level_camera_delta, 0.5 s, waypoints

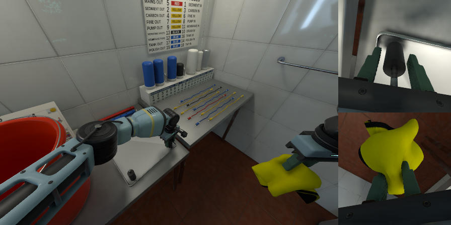R 379 347 159, 0 100 0, -100 0 3, 23. L 5 576 406, 0 100 1, -71 1 -71, 44. Base. Head 0 40. Camera 617, 0 64 77, 100 0 0

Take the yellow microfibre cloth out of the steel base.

R500500500500501500491 L500423500498500500507 B500500500 E502501
